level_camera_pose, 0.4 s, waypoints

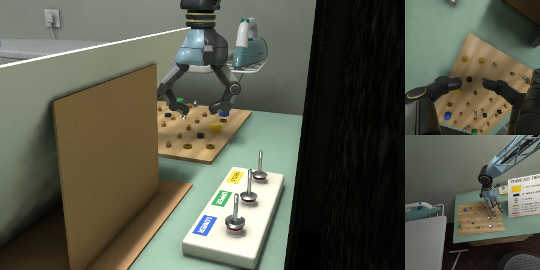R -2 238 808, 0 100 -1, -99 0 -11, 40, tips 0 -33 158, 30 125 157, 0 31 160, -30 123 159. Camera 1077, 1 34 94, 100 -2 0
R499560452500600499401500489040t500500500i500500500m500500500r500500500

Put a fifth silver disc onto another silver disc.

R474566464500600499404500472040t500499500r500502498
